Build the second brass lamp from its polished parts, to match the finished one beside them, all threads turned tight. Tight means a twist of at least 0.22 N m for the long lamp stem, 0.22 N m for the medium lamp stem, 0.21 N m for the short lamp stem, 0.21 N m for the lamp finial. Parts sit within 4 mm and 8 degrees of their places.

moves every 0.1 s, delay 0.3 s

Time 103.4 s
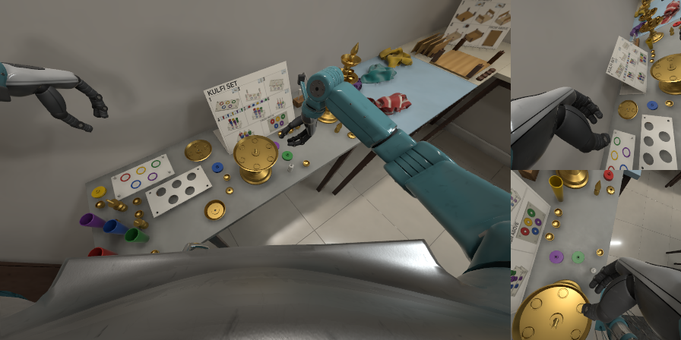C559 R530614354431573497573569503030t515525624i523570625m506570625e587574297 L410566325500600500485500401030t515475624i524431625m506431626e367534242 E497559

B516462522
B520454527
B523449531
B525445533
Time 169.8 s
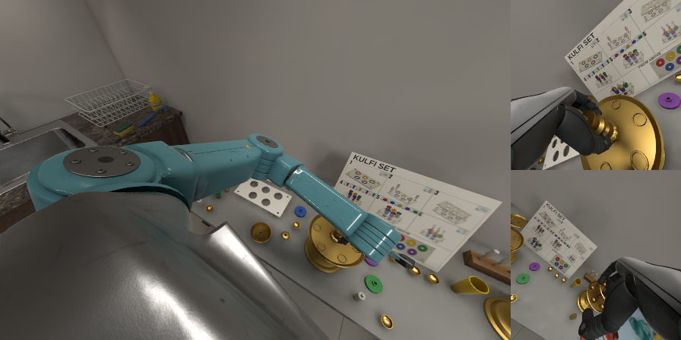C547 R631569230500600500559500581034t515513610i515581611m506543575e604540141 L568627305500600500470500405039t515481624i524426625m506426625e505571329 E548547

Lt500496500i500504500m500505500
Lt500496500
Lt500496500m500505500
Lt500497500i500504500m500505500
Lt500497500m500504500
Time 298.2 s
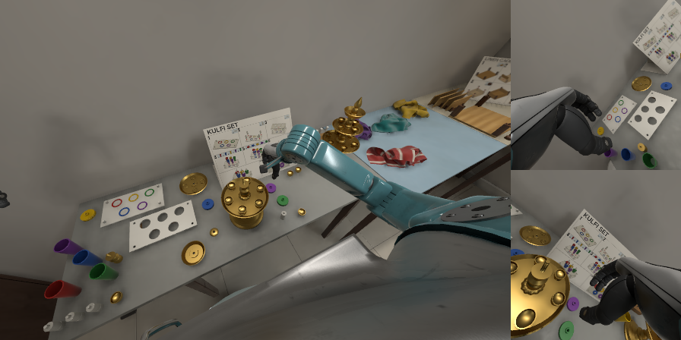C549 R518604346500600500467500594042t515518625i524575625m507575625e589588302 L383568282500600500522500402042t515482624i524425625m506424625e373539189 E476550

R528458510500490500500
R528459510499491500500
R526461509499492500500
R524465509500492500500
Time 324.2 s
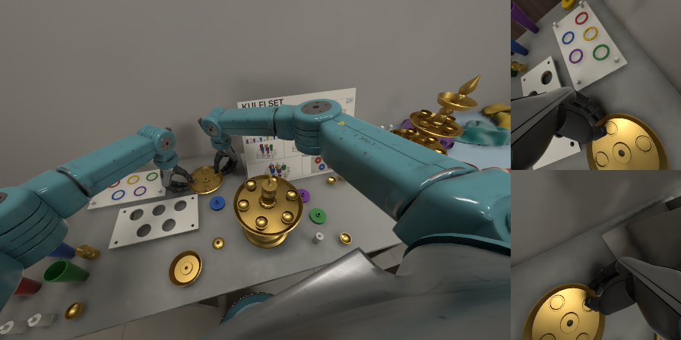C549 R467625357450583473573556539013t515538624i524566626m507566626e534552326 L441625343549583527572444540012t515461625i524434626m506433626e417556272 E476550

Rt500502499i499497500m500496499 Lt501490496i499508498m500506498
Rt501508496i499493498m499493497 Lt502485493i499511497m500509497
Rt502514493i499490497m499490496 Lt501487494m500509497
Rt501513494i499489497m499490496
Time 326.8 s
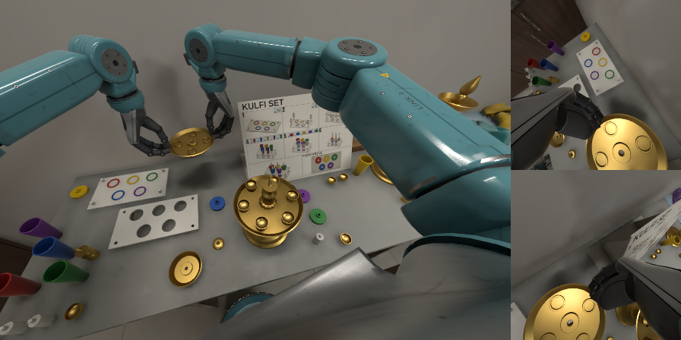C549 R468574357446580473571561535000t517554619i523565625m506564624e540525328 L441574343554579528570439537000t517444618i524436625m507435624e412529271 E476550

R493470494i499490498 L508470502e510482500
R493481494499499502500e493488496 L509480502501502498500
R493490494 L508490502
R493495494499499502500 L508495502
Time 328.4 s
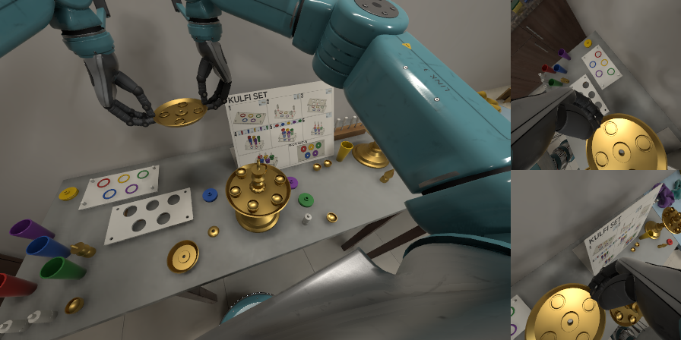C549 R467554356444578473571562534000t517554619i524565625m506564624e537516325 L441554343555579528570438536000t517444618i524436625m507435624e415519271 E476550

B492506488
B496505487
B492511472
B486519455
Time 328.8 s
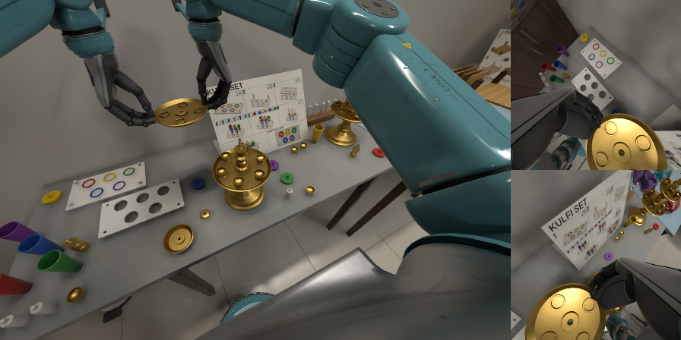C549 R467554357444578473571562534000t517554619i524565625m506564624e538516326 L441554343555578528570438536000t517444618i524436625m507435624e415519272 E476550

B482524446
B481525445
B483521453
B489514468
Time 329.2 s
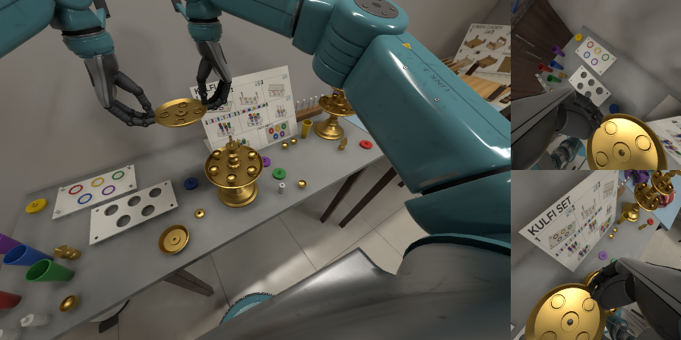C549 R467554356444578473571562534000t517554619i524565625m506564624e537516325 L441554343555579528570438536000t517444618i524436625m507435624e415519271 E476550

L509499503 B495506487
hold
hold
hold
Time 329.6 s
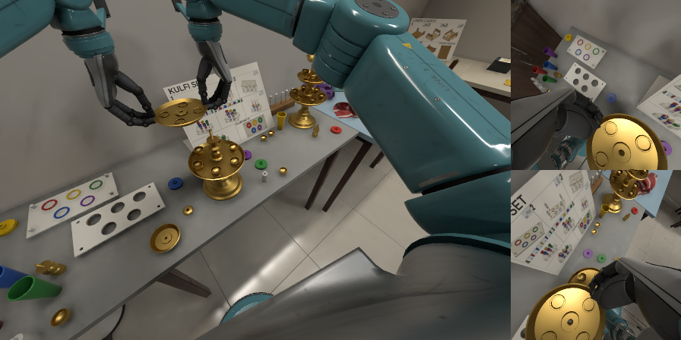C549 R468554357444578473571562534000t517554619i524565625m506564624e538516325 L441554343555579528570438536000t517444618i524436625m507435624e415519272 E476550

hold
hold
hold
R497500493 L513500501
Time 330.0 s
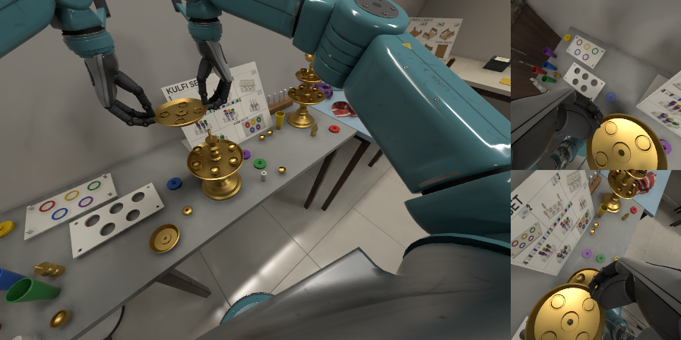C549 R468554356444578473571562534000t517554619i524565625m506564624e538516325 L441554343555579528570438536000t517444618i524436625m507435624e415519271 E476550

R503501491 L518500499501502499500
R512503489499500502500 L527503498501503499500
R519506488499501502500 L534507497501503498500
R521511488499501501500 L537511496501503498500
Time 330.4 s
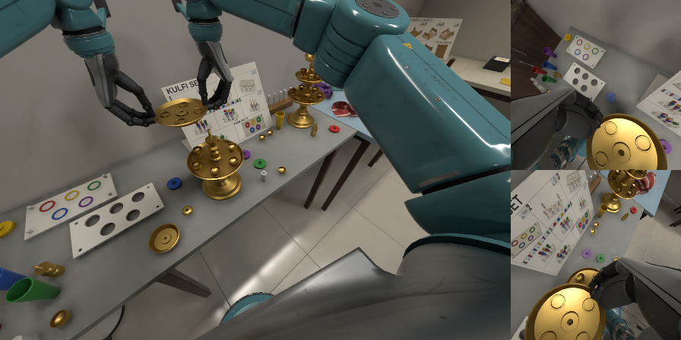C550 R470554356444579473571562534000t517554619i524565625m506564624e541516326 L443554343555579528570438536000t517444618i524436625m507435624e416519271 E476550

R519513488499501501500 L534512496501503498500
R512511489t500502499 L527511498501503498500
R505507491499500502500 L520507499
R499503494 L515503500
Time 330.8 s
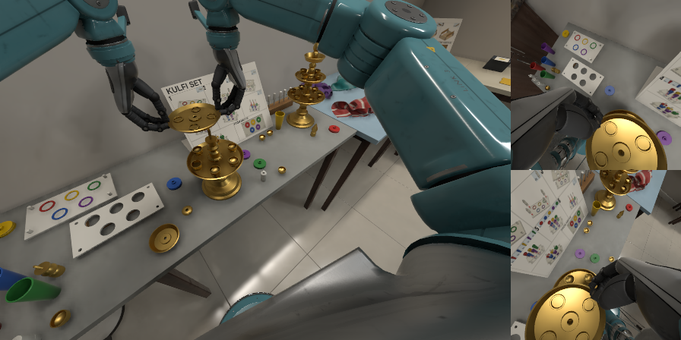C550 R480559353444579475572562532000t517554619i524565625m506565624e554519328 L453559341556579526571438534000t517444618i524436625m507435624e416522272 E476550

hold
R493499495
hold
hold
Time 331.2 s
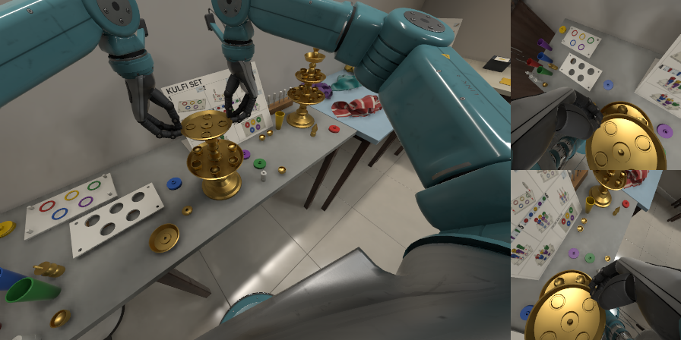C550 R484561352443578475572562531000t517554619i524565625m506565624e558520329 L456561340556579525571438533000t517444618i524436625m507435624e417523273 E476550

R493501496 L509501502
R493504496 L510504503
R493505496 L510505502
R493505496 L509505502
R493504495 L509504501
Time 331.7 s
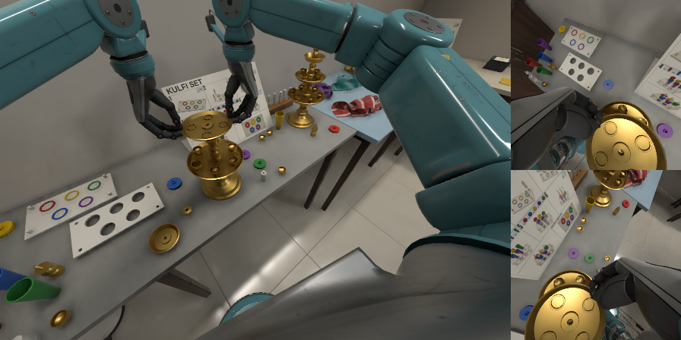C549 R484562352443578475572562531000t517554619i524565625m506565624e558521329 L457562340556579525571438533000t517444618i524436625m507435624e417524273 E476550

R493503495 L509504501
hold
R493500495
hold
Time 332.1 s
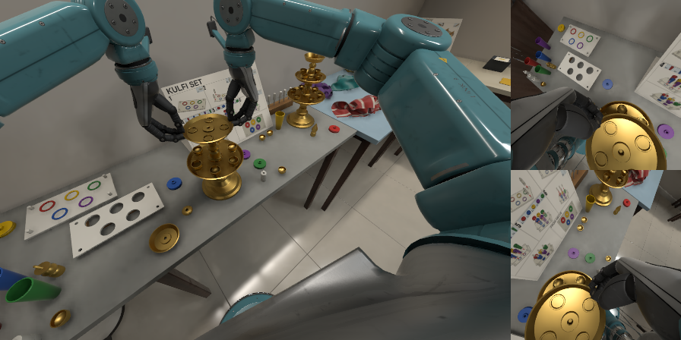C550 R484564352443578475572562531000t517554619i524565625m506565624e559522329 L457564340557578525571438533000t517444617i524436625m507435624e417525273 E476550

hold
R493502495 L509502501
R493506495 L509505501
R492509495 L509508502
R492509496 L508510502
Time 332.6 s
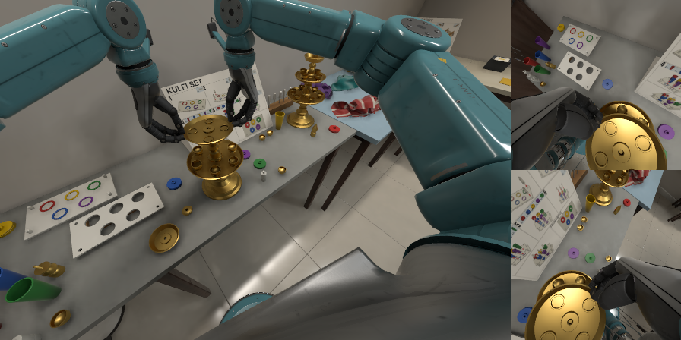C550 R484565352443578475572562531000t517554619i524565625m506565624e559522329 L457565340557578525571438533000t517444617i524436625m507435624e416526273 E476550

R493509496 L509510502
R493509495 L509508501
R493507495 L509507501
R493505495 L509506501
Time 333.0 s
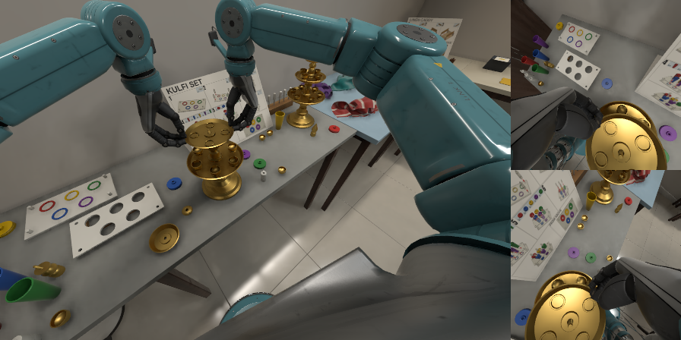C550 R484570352443578475572562531000t517554618i524565625m506565624e559524330 L457570340557578525571438533000t517444617i524436625m507435624e416528273 E476550

hold
hold
hold
R492500496t500501500i499495499m500495499 Lt500503501i499508498m499507498
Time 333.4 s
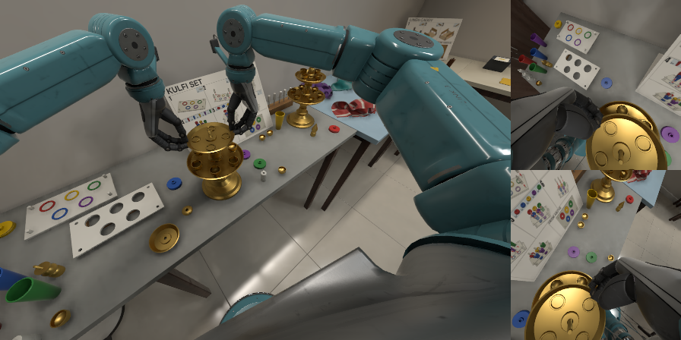C549 R484571352443578475572562531000t517555618i524565625m506565624e560526330 L457572340556578526571438533000t517444617i524436625m507435624e415529273 E476550

Rt500501500i500500501m500499500 Lt499514504i500503499m499503499
Rt500499500i500501500m500501500 Lt499527507i500497500m500498501
Rt500497500i500500499m500500499 Lt499529506i500495500m500496501
Rt500496500i500499499m500499499 Lt499520503m500497501
Rt500496500i500500499m500500499 L503499501i500499500
Rt499482504i499505500m500505500 Li500501500
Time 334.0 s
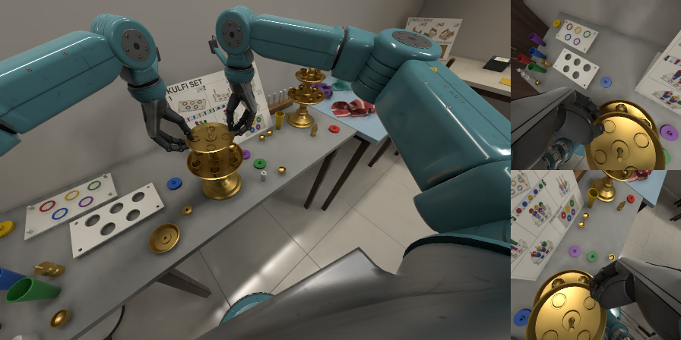C550 R483572352443578474571563531001t516553618i524570626m507569625e559526330 L458572341557578525571437532025t516470624i524430625m506429626e416530273 E476550

Rt499478505i499505499m500506500 Lm500503499
Rt499480504m499505500 Li500502500
R500500499t499487502 Li499502500m500504499
R506498502t500493501m500499500 L496497497i499503500
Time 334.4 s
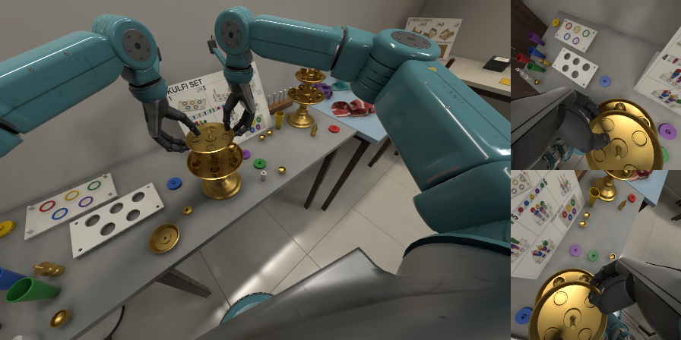C549 R482571351442577474571563531025t516535622i524575625m507575625e559526330 L459572341558578526571437532032t515476624i524429626m506428626e416530273 E476550

R516494507t500496501i500499500m500497500e512495499 L486493493m500504499
R519487508i500498501m500496501e515491498 L482487492m500503499e485491491
R514479505i500496500m500495500 L487479494i501500500m500501500
R508474503i500495500 L492474496m500499500
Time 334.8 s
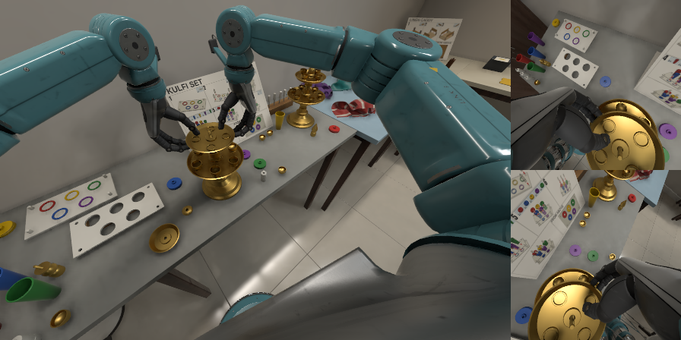C550 R486570353442577474571563531034t515525624i524575625m506574625e561525330 L455570339558577526571437532029t515476624i523432626m506432625e413529272 E476550

R506473503i500496500 L494473497i500499500
R505477503 L494477498i500499500e500482496
R503484502 L496484499e501484497
R502491500 L498491499e501489498
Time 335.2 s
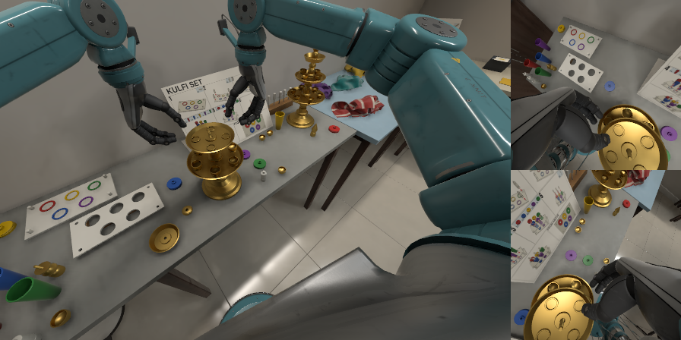C549 R490559355442577474571563531030t515525624i524570625m506570625e564521329 L451559337558577526571437532029t515476624i524431626m506431625e411524270 E476550

R500496500
L500499500
hold
hold
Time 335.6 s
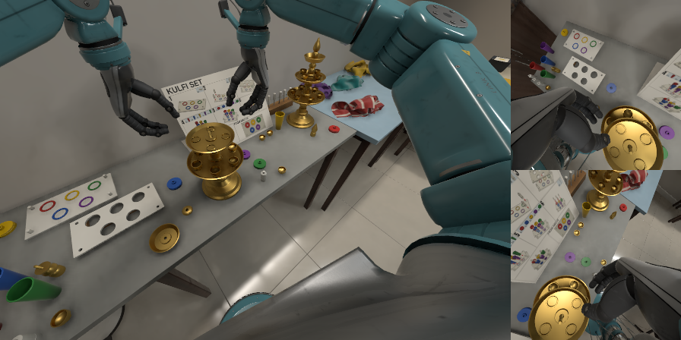C549 R490556355442577474571563531030t515525624i524570625m506570625e563519328 L450556337558577526571437532030t515476624i524431626m506431625e411519269 E476550

hold
hold
Lt500504501i499495501m500503498
Lt500515502i497483502m499516487
Lt500527501i495473501m499522470
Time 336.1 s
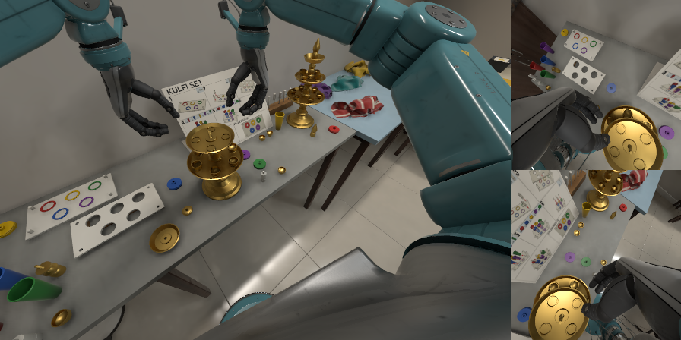C549 R490556355442577474571563531030t515525624i524570625m506570625e563519328 L450556337558577526571437532030t515476624i524431626m506431625e411519269 E476550

Lt501530498i494473497m500518461
Lt500522497i494481496m501508467
Lt500511497m501503485
Lm500502493
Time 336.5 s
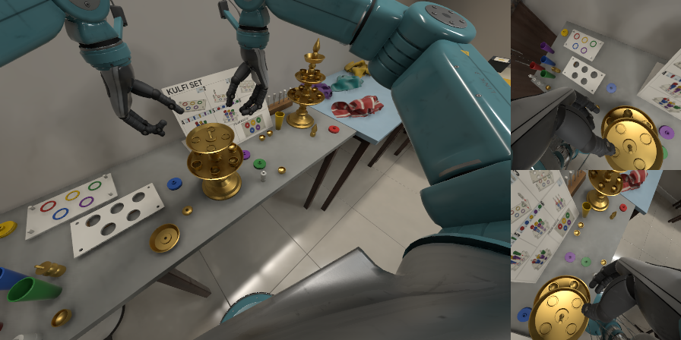C549 R490556355442577474571563531030t515525624i524570625m506570625e563519328 L450556337558577526571437532058t515501626i519403627m505454594e411519269 E476550

Lm500501495
Lm500500496
R501500500501499500500 L500501499500501501500t500493501i500505501
R504501500501496499500 L499504497499504502500t500487501i500511501
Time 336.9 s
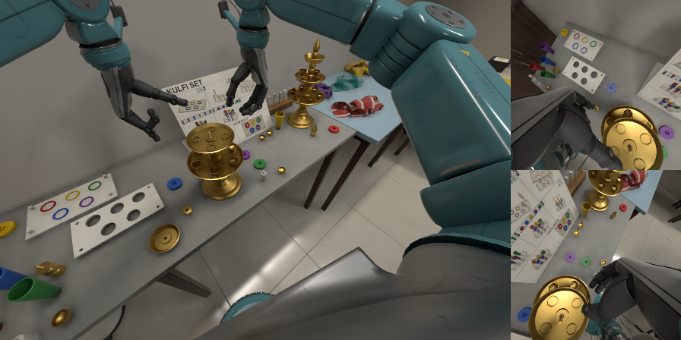C549 R490556355442577474571563531030t515525624i524570625m506570625e563519328 L450556337558577526571437532070t515512623i515396624m506457575e411519269 E476550

R508501499501492497500 L498510494498509503500t500486500i500512501
R514502498503485494500 L497518490498516506500t500488494i500508498
R520503497505478493500 L496524486498522509500t500488487i500508490
R525504496506474492500 L496529483498526512500t500489484i500510483
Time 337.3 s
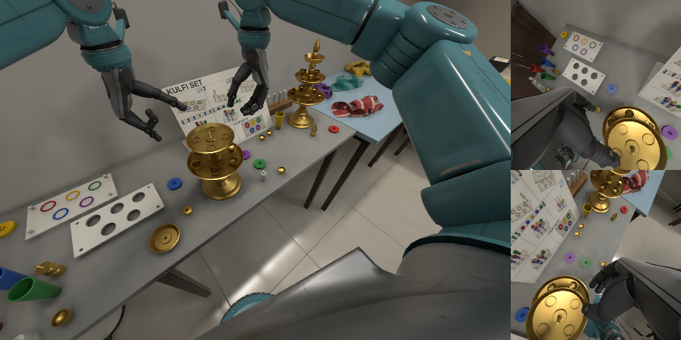C549 R493557354447580470570561538030t515525624i524570625m506570625e564519328 L450560335557580519576440526050t515498624i515409626m506457574e411520269 E476550

R528505496508472492500 L496534483499528513500t500495491i501509485
R528506495509471493500 L497536484501529513500t500496494i500503492
R528506494509471494500 L497538485502529512500t500499499i500499501
R529505493510471494500 L498540486503529512500t500495498i500503501m500500498e490509495
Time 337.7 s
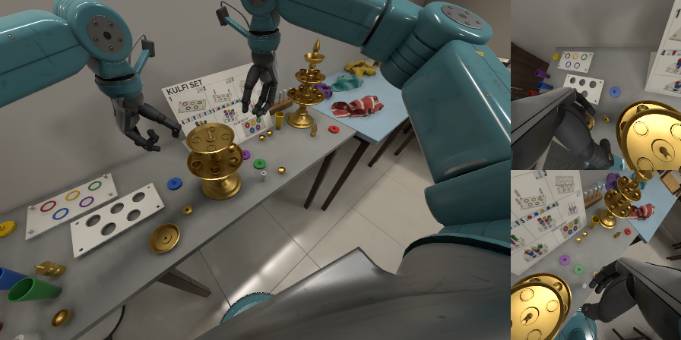C549 R505559353470588463554548569030t515525624i524570625m506570625e571519327 L448573327545589497589455493032t516486609i516422609m506457574e407524268 E476550

R530505493510471495500e534503489 L499541488504529512500t500501500i500500499m500499500
R531506493510471497500e539504485 L499542490506529512500t500497500i500504498m500500499
R531506493511471499500 L499544491507529511500t501494500i501506498m500500497
R532506492511471500500 L500546492508529509500t501491498i501509497
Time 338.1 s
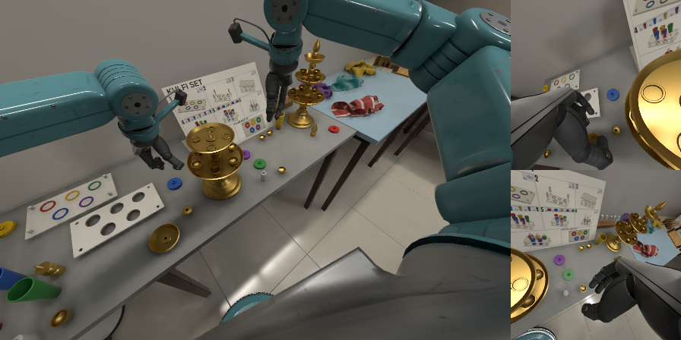C549 R517561350490594468526534590030t515525624i524570625m506570625e584520324 L446588322526596487586470458028t516483607i516423610m506456573e403528266 E476550

R533507492511471500500 L501546493509528508500t500502499i500497499m500500502
R535507492511471501500 L500542494509526507500
R535507492510471503500 L500536495509522505500i499494501e492516493
R532507492509474504500 L500525496507515503500
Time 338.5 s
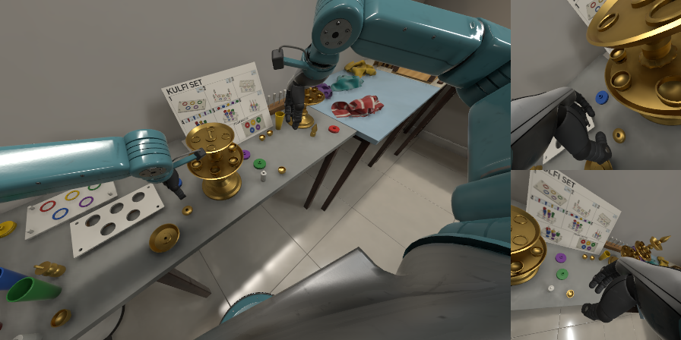C549 R531564347502598483485517597030t515525624i524570625m506570625e604526314 L445608318507599491562489423020t516478606i517429607m506456572e399537263 E476550

R527506494507478504500 L500515497504509501500
R519504496505484503500 L499506499501504500500
R512502498503491502500 L499502500500501500500
R505502499501496501500
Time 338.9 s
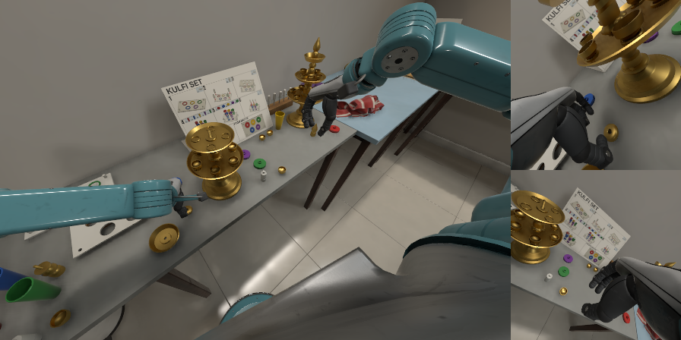C549 R544566345501600498448503586030t515525624i524570625m506570625e621534295 L445619317500600500541500409028t516483607i516423608m506456574e396542261 E476550

hold
R500500500
hold
hold
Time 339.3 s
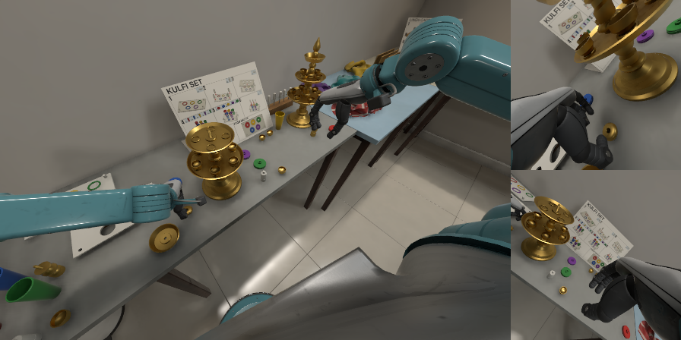C549 R548567344499600501441499581030t515525624i524570625m506570625e624535290 L445620317500600500541500409029t516483607i516423608m506456574e396542260 E476550

L501506500
L501514500
L500522500
L500526501
L500522500
